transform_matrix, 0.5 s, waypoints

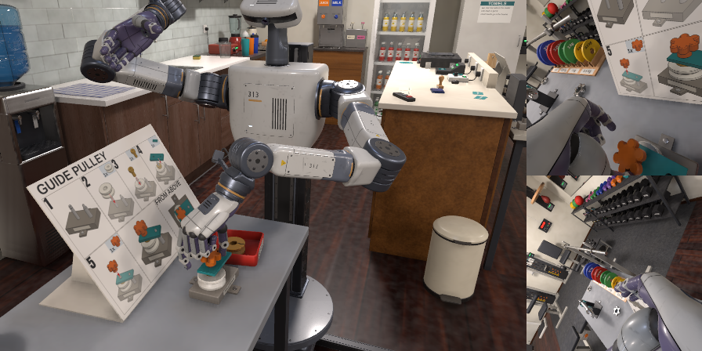R 535 -161 486, 76 62 -20, 52 -77 -38, 96, tips 15 -12 123, 21 106 124, 4 106 125, -13 107 122, -28 104 102. L 672 48 93, 0 0 -100, -79 61 0, 42, tips 16 -5 124, 15 -80 125, 6 -44 74, -10 -41 66, -21 -39 59. Camera 1271 385 553, -87 -31 -39, -33 94 0
right matrix: 0.391 0.518 0.761 0.535 -0.185 -0.766 0.616 -0.161 0.902 -0.382 -0.203 0.486; gripper: 0.096; thumb: 0.015 -0.012 0.123; index: 0.021 0.106 0.124; middle: 0.004 0.106 0.125; ring: -0.013 0.107 0.122; little: -0.028 0.104 0.102
left matrix: -0.608 -0.794 -0.001 0.672 -0.794 0.608 0.004 0.048 -0.003 0.004 -1.000 0.093; gripper: 0.042; thumb: 0.016 -0.005 0.124; index: 0.015 -0.080 0.125; middle: 0.006 -0.044 0.074; ring: -0.010 -0.041 0.066; little: -0.021 -0.039 0.059

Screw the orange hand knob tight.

right matrix: 0.392 0.518 0.760 0.537 -0.185 -0.765 0.617 -0.161 0.901 -0.383 -0.204 0.485
left matrix: -0.573 -0.819 0.003 0.693 -0.819 0.573 0.000 0.029 -0.002 -0.002 -1.000 0.094; gripper: 0.027; thumb: 0.015 -0.021 0.124; ring: -0.010 -0.040 0.065
